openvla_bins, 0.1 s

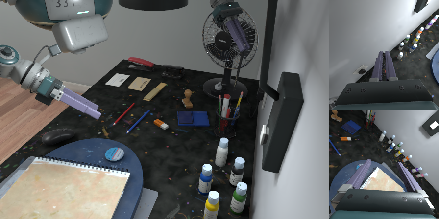R -180 2 688, 79 49 37, 30 21 -93, 80. L 238 -190 809, 40 91 -12, -84 31 -45, 6. Camera 642, 1 -83 -56

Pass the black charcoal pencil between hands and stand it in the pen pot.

128 128 128 128 128 128 255 129 131 130 128 128 128 1
